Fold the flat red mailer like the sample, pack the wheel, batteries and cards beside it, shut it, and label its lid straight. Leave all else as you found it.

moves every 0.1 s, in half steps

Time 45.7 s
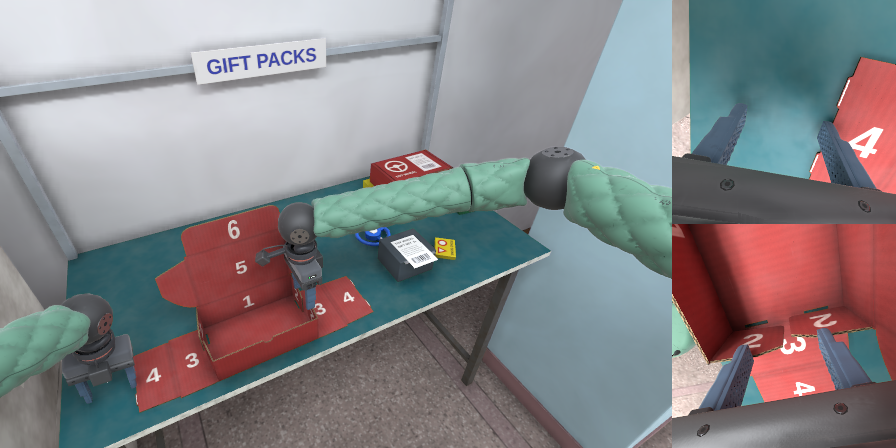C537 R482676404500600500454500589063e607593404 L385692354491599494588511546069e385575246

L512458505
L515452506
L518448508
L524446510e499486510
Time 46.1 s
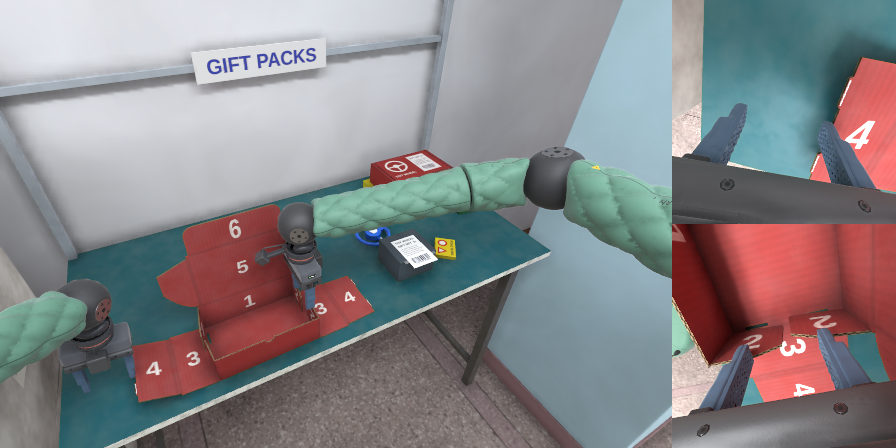C537 R482676405500600500454500589063e607593404 L387683355490599494588511546069e385573244

L528446514e502486515
L532450516e502486520
L535456517
L528468514
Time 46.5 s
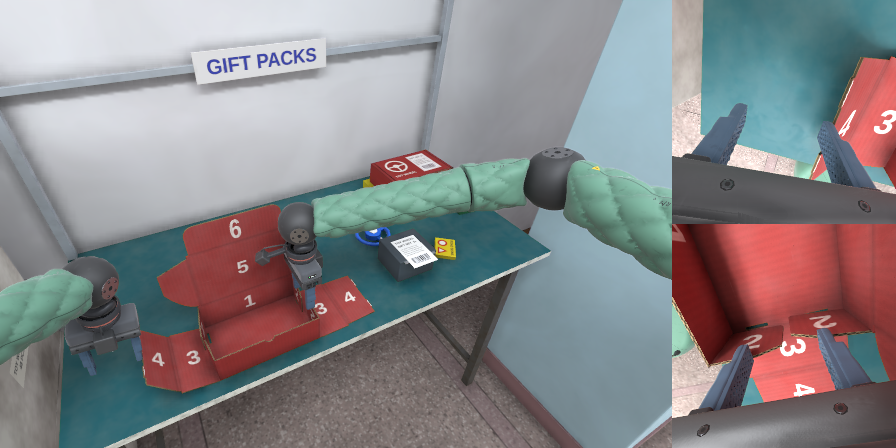C537 R482676405500600500454500589063e607593404 L393672359491599494588511547070e385569245

L494500494502500496500
L458534475505500493500
L455550473
L470552480
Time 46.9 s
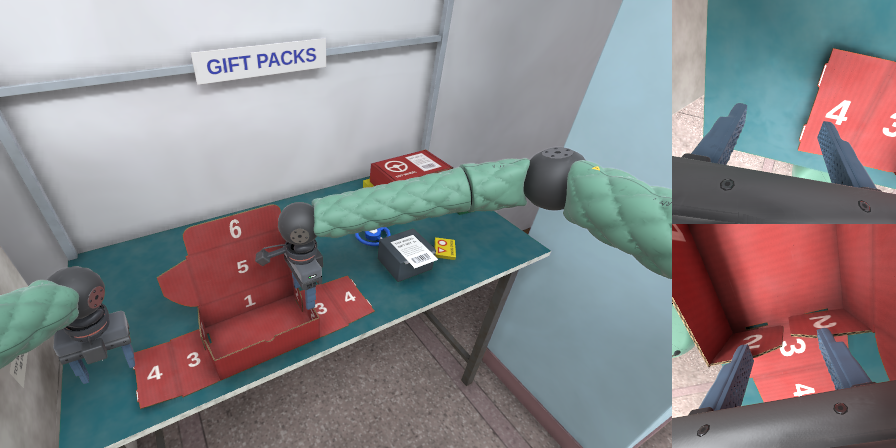C537 R482676405500600500454500589063e607593404 L388678356494600496588507547070e385571242

L481550488502500499500
L482550489502500496500e501516522
L494546494502500496500e501510527
L503538498504500495500
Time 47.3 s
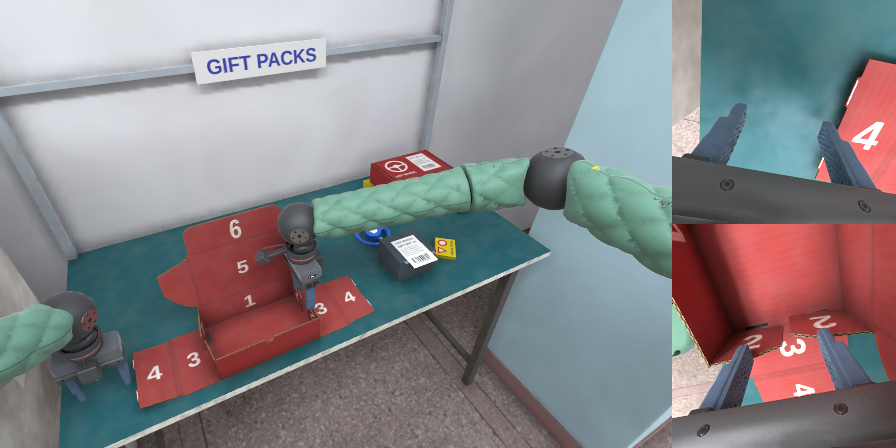C537 R482676405500600500454500589063e607593404 L384690354496600498588504547070e385574243

L511520503503500494500
L514504504502500495500
L512486505
L509472504
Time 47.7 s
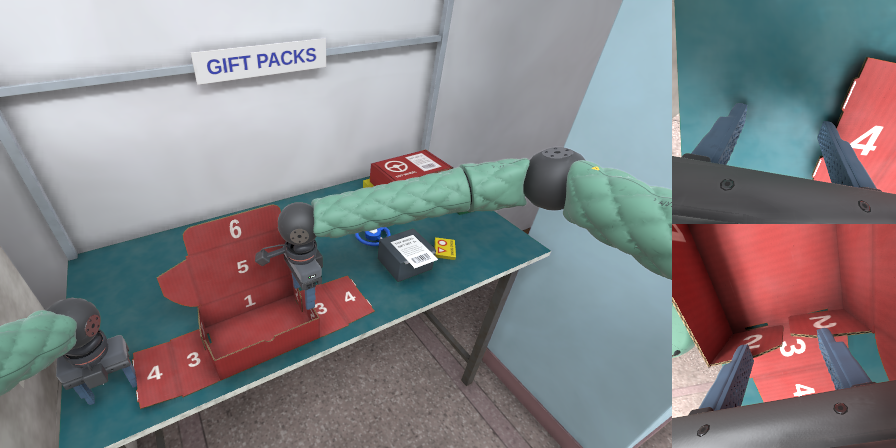C537 R482676405500600500454500589063e607593404 L386692355500600499588500547070e385575244

L508466502
L511464503
L516460507
L522454511
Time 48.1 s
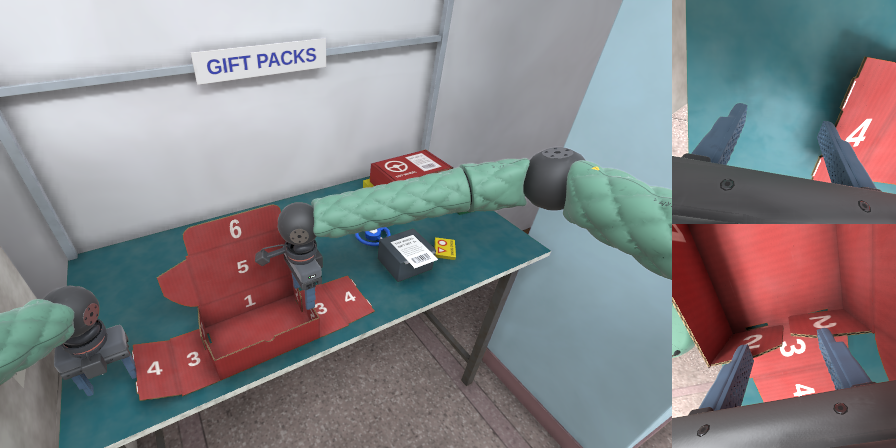C537 R482676405500600500454500589063e607593404 L388685356500600499588501547070e385573242

L528452514
L532454516
L535456517e500490521
L539458519502500499500e502488524
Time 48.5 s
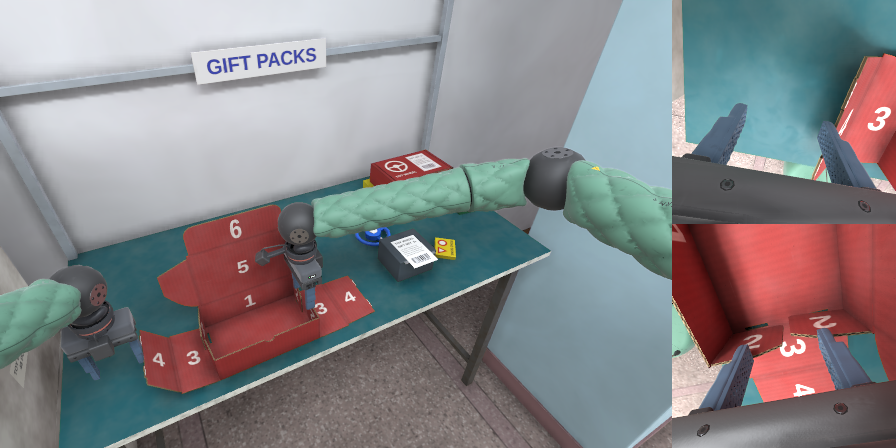C537 R482676405500600500454500589063e607593404 L394675359500600499588501547070e385571242

L551460526506500490500e502490524
L564464532510498481500e501498522
L565476534514498476500e501506518
L563486533515500473500
